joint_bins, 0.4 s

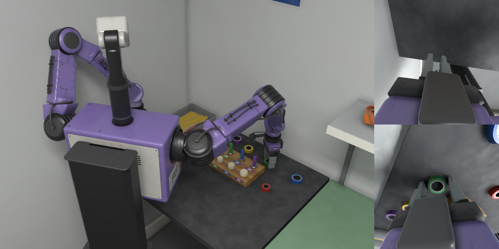R joints 118 40 7 80 129 47 -126, 514 -457 16, 0 0 -100, -93 -37 0, 58. L joints 153 8 32 129 -25 -42 39, 361 100 168, 0 0 -100, -48 -88 0, 20. Torso joints 771. Base. Camera -874 -492 1159, 79 24 -57, 28 -96 -2

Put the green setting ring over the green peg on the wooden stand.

128 128 128 128 128 128 128 108 128 128 128 128 128 128 128 55 128 128 128 128
